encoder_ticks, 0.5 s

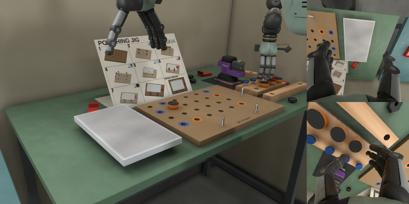R joints 97 69 -121 103 -65 -3 -8, 450 -430 98, 0 1 -100, -66 75 0, 57, tips 0 -38 145, 23 37 147, 0 37 147, -23 37 146. L joints 138 67 -127 134 -84 17 62, 379 330 301, -1 0 -100, 0 100 0, 126, tips 0 76 145, 23 -74 147, 0 -74 147, -23 -74 147. Torso joints 871. Base. Camera -186 701 405, 74 -56 -36, -60 -80 0
3154,2833,667,3220,1308,2017,1953,57,0,-38,145,23,37,147,0,37,147,-23,37,146,3613,2812,597,3570,1093,2245,2752,126,0,76,145,23,-74,147,0,-74,147,-23,-74,147,871,0,0,2048

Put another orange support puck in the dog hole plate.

3154,2845,666,3201,1309,2023,1941,57,0,-38,145,23,36,146,0,37,147,-23,36,146,3612,2812,597,3570,1093,2245,2753,126,0,76,145,23,-74,147,0,-74,147,-23,-74,147,871,0,0,2048
